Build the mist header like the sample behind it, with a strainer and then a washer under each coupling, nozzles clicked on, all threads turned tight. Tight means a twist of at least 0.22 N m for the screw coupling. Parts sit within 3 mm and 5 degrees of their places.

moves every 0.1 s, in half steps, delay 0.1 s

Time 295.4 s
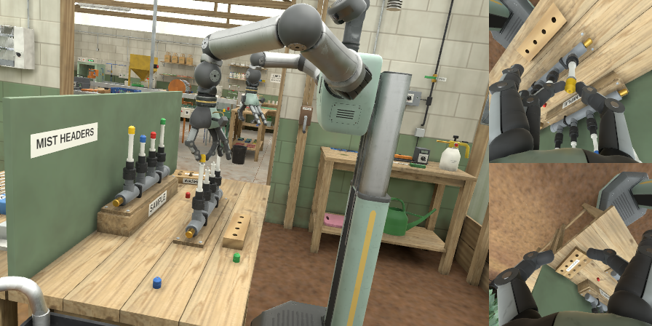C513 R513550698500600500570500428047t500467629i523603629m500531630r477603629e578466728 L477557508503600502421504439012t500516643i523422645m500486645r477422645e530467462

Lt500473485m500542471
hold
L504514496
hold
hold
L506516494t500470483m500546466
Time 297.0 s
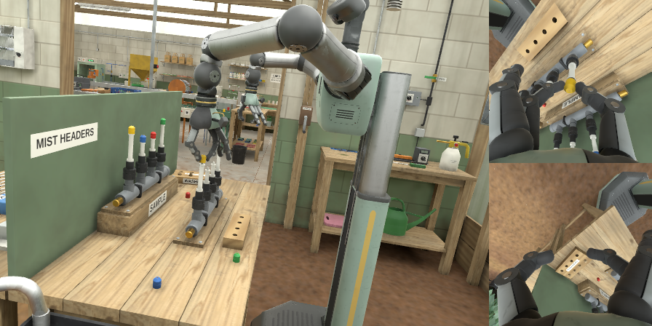C513 R513550698500600500570500428047t500467629i523603629m500531630r477603629e578466728 L477557507503600503422504438015t500516643i523422645m500484646r477422645e530467461

L503504500499498501500t500500499
L501522501499500504500t500502500m500499499
L500542503496504504500t500509501i500492496m500493500r500492496
L500562503497504503500t500516502i500486492m500486501r500486492e482514510
L500570503499504504500t500517502i500486492m500485501r500483489e482518510
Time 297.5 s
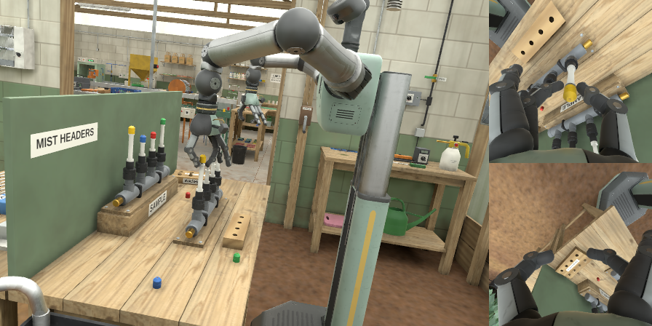C513 R513550698500600500570500428047t500467629i523603629m500531630r477603629e578466728 L477566508501600500421501438028t500523643i523416642m500478646r477416642e528469462

L501566501i500487491m500489501r500484489
L503554500t500507501i500489492r500488491
L504538499i500491493m500497500
L503522497r500497497
L501516499i500496497r500497497e494518503
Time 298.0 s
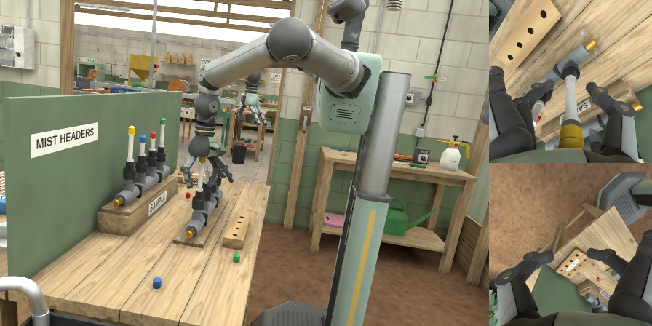C513 R513550698500600500570500428047t500467629i523603629m500531630r477603629e578466728 L476578508500600500420499439051t500535645i523400631m500467646r477400632e526474463

L503520500t500501500e494524500
L503526497
L503530497
L503528497
L504522496r500496496
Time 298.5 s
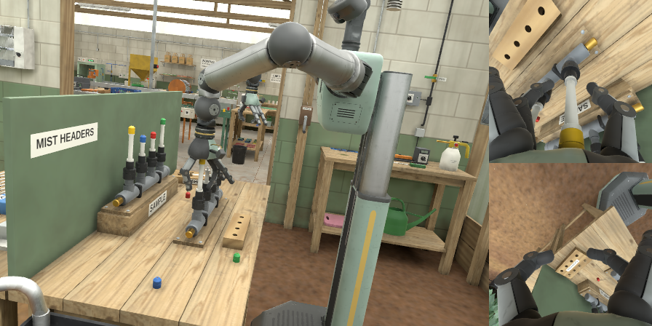C513 R513550699500600500570500428047t500467629i523603629m500531630r477603629e577466728 L476580508499600500420499439052t500535645i523398629m500466646r477400632e525477463

hold
hold
L504498496
L504468496
L503430497
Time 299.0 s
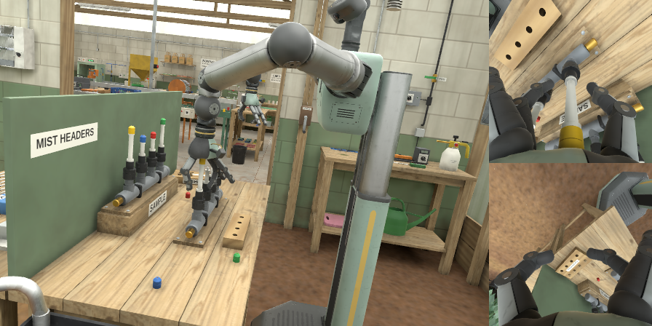C513 R512550698500600500570500428047t500467629i523603629m500531630r477603629e577466728 L476578508500600500420500439052t500536645i523398629m500466646r477400631e526476462

L504400499
L506394500e513454502
L506404500e510442510
L504430490499496499500
L507462476499494499500
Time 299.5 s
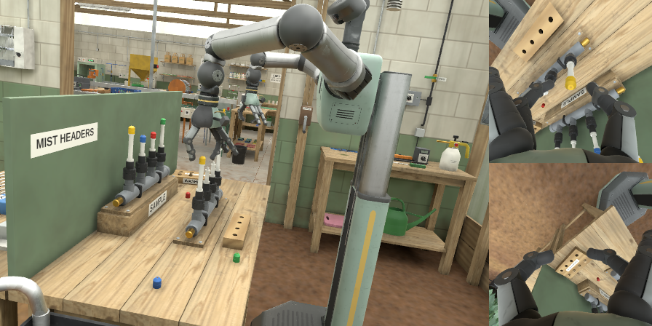C513 R513550699500600500570500428047t500467629i523603629m500531630r477603629e578466728 L477553507499600500421499439052t500536645i523398629m500466646r477400631e531465461

L513498448500490497500
L518524424501488499500
L518540410501488499500
L512548407500488500500
L504550410500488500500
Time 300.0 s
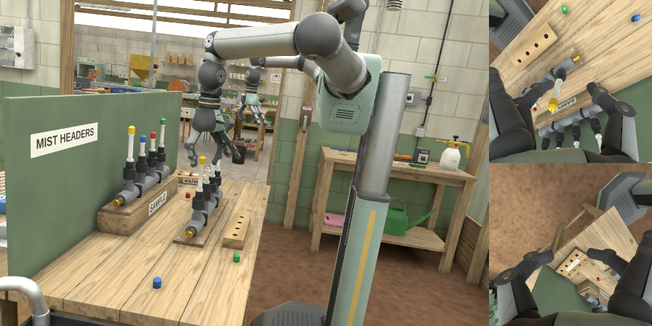C513 R513550698500600500570500428047t500467629i523603629m500531630r477603629e578466728 L481559487501600501428501431052t500536645i523398629m500466646r477400631e542474452

L497552414500490500500
L492554415500490500500
L489556415500490500500
L484556415500490500500
L480558419499490501500
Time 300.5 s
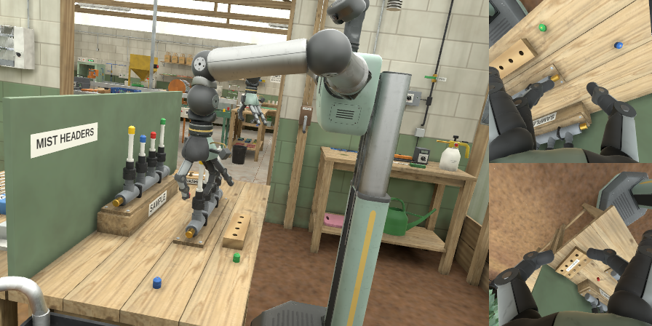C513 R513550698500600500570500428047t500467629i523603629m500531630r477603629e578466728 L478575463502600502435503424052t500536645i523398629m500466646r477400631e545480450

L474560422499490501500
L472560423500490500500e462524515
L470562426501488501500e455536525
L468566430501488501500e446542533
L467566435500488500500e435548548
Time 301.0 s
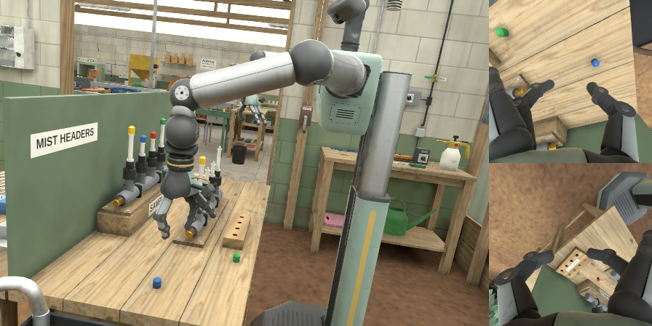C513 R513550698500600500570500428047t500467629i523603629m500531630r477603629e578466728 L470592442502600503443503418052t500536645i523398629m500466646r477400631e534488456

L468566442500488500500
L475558457499490501500
L486544472499492501500
L497522486
L501504496
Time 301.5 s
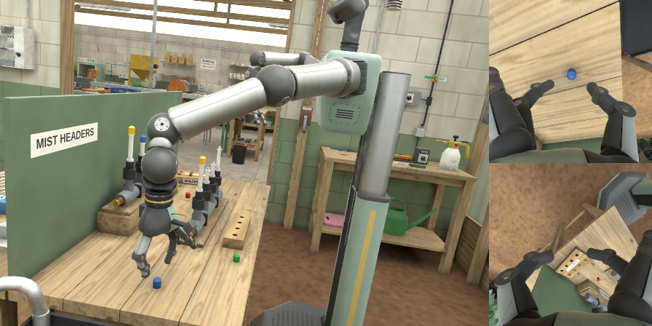C513 R512550698500600500570500428047t500467629i523603629m500531630r477603629e578466728 L464606431502600503450504414052t500536645i523398629m500466646r477400631e521501468

hold
hold
L504498504t500499500m500501500r500497498
L506504506t500495500m500505500
L507520504t500492500m500508500
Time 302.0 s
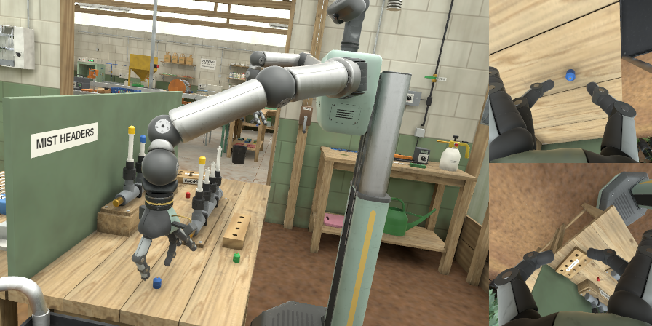C513 R513550698500600500570500428047t500467629i523603629m500531630r477603629e578466728 L465607432502600503450503414050t500535645i523398629m500467646r477399630e521501467

L506534503
L504534501t500490498i500502502m500514497r500502501
L501524501t500499500i500500499m500501500r500499500
L503512500t500498500m500501500
Lt500493499i500501500m500509498r500499500
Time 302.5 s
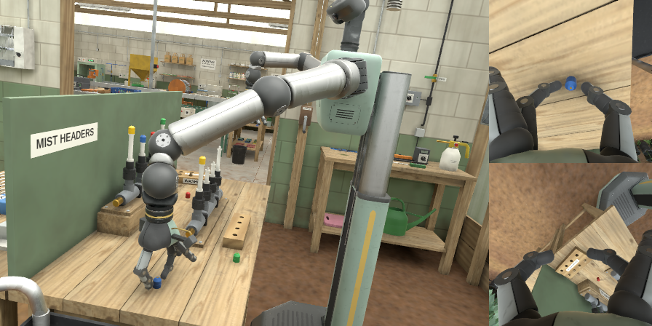C513 R513550698500600500570500428047t500467629i523603629m500531630r477603629e578466728 L465614432502600503450503414033t500527644i523400631m500476646r477398629e519507471

Lt500480493i500501501m500529488r500504504
Lt500499500i500496497m500499501r500500501
Lt500504502i500497498
Lt500506502i500496496m500487504r500498498
Lm500493502
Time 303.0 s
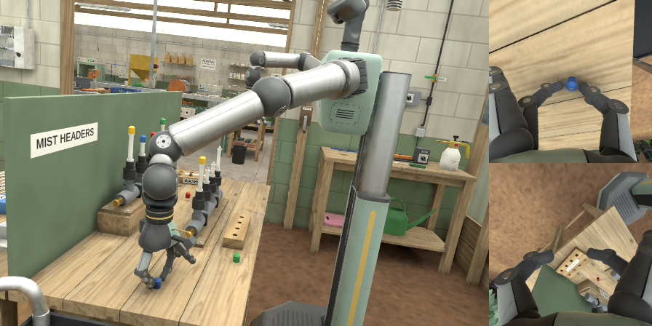C513 R513550698500600500570500428047t500467629i523603629m500531630r477603629e578466728 L465614431502600503450503414027t500523644i523400631m500478646r477399631e520507471

Lt500498501m500503501
L503496500501502501500t500494500m500508500
L501494499t500493500m500506500
L504496499500502500500m500506500
L504498501500504500500t500495500m500505500
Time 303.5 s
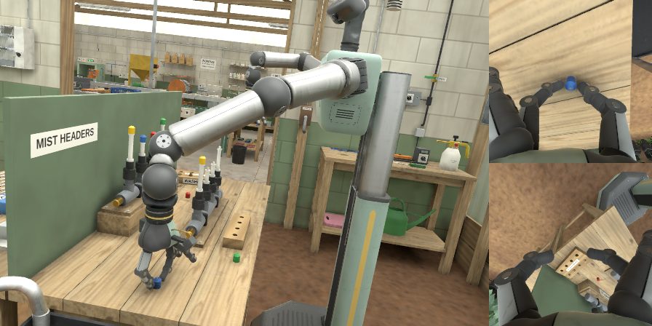C513 R513550698500600500570500428047t500467629i523603629m500531630r477603629e578466728 L465614431502600503448504414019t500519645i523398629m500483647r477399631e519507471

Lt500498499m500505498r500498498
L501496501499504501500t500489496i500503503m500518492r500501500
Lt500480491i500505504m500530484r500503503
L503482503500504500500t500476488i500506505m500534480r500506504
L504456504500504500500i500506505r500506504
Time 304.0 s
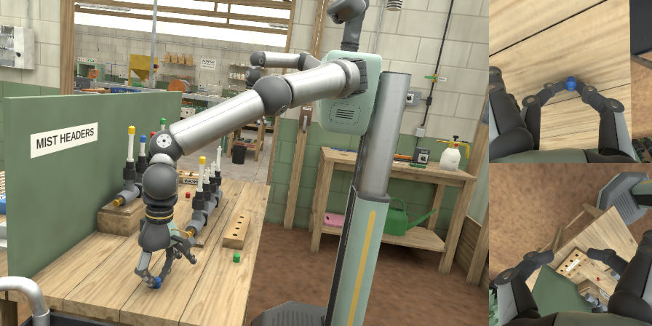C513 R513550698500600500570500428047t500467629i523603629m500531630r477603629e578466728 L465613431502600503445503416012t500516644i523402633m500486646r477404635e520505469

L504426510500506500500t500476488i500506505m500534480r500506504
L508406523500510500500i500507505r500507504
L511400537500510500500t500477489i500507505r500507504
L511400548500510500500i500507504r500507504
L511404557500510500500i500507504r500507504
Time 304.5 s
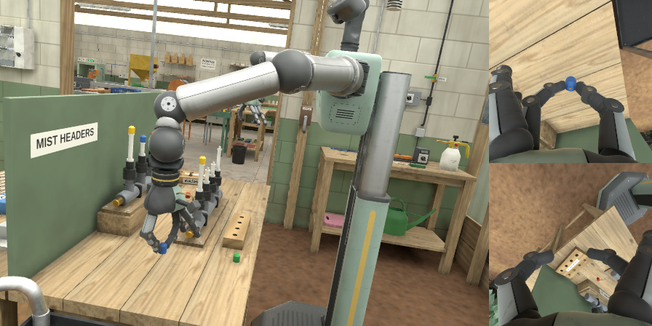C513 R513550698500600500570500428047t500467629i523603629m500531630r477603629e578466728 L466589439501600502439503421012t500516644i523411639m500486646r477414641e531488458

L512412564499510499500i500507504r500507504
L512418569500510497500i500507504r500507503
L515422575501510499500e517472492
L516426579500510500500e516474493
L518432581500510500500e506470500
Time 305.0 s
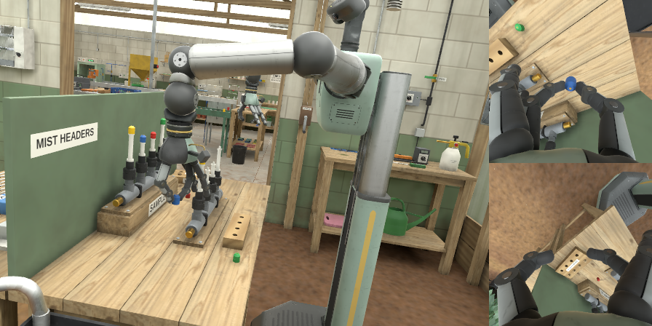C513 R513550698500600500570500428047t500467629i523603629m500531630r477603629e578466728 L469568458501600502432502427012t500516644i523420644m500486646r477423645e539480453

L518436586501510499500e500458506
L518442589501508499500e494452511
L518446592501508499500e486456517
L519452594501510499500e483458520
L518458598500510500500e480460522
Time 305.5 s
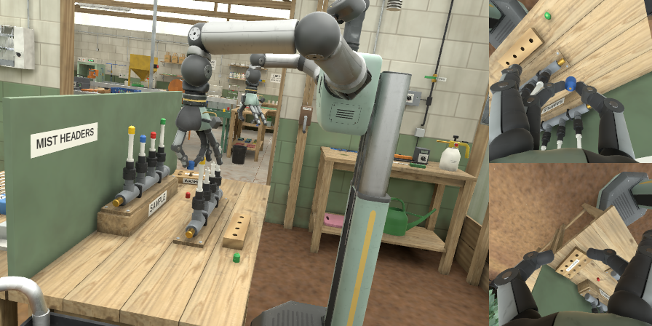C513 R513550698500600500570500428047t500467629i523603629m500531630r477603629e578466728 L473552483502600502425503433012t500516644i523420645m500486646r477423645e539469455

L519464599500510500500
L519472602501510499500
L519482602501512499500e466458539
L519496602501512499500e461456546
L519510602500512500500
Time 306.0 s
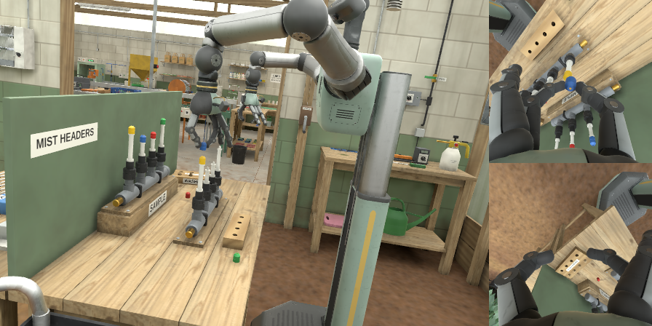C513 R513550698500600500570500428047t500467629i523603629m500531630r477603629e578466728 L477546511502600501419503441012t500516644i523420645m500486646r477423645e530459464

L518532592501512499500
L515554578503512500500
L512562555503510500500
L507552530501506501500
L504532510501504501500
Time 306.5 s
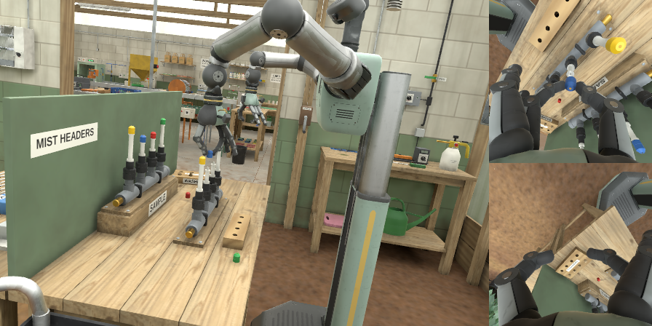C513 R513550699500600500570500428047t500467629i523603629m500531630r477603629e578466728 L480559530503600501414503449012t500516644i523420645m500486646r477423645e519461474

L504514501
hold
hold
hold
hold
hold
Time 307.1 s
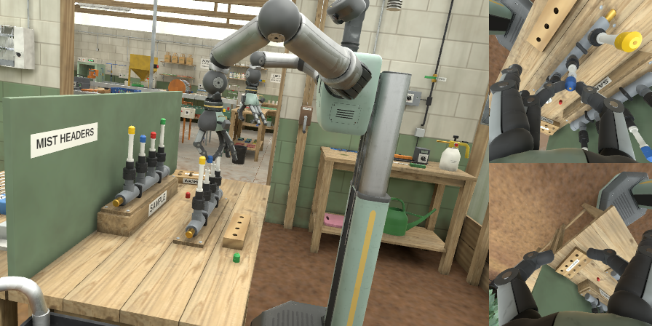C513 R513550698500600500570500428047t500467629i523603629m500531630r477603629e578466728 L480561530502600502413503450012t500516644i523420645m500486646r477423645e519462474

hold
L503498497
hold
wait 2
L497510500501500499500
L496522501503500497500
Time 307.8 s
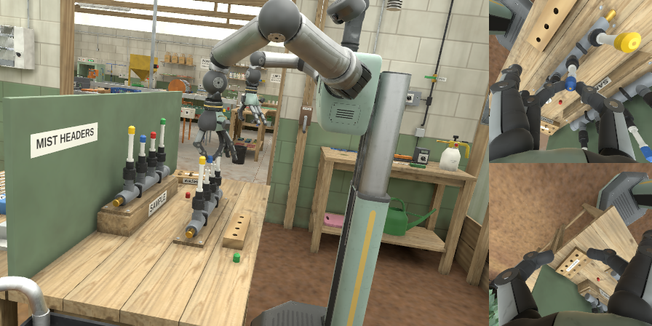C513 R513550698500600500570500428047t500467629i523603629m500531630r477603629e578466728 L480562530503600502413503450012t500516644i523420645m500486646r477423645e519462474

L499522501
L500514500
L501510499
L501508499
L501506499
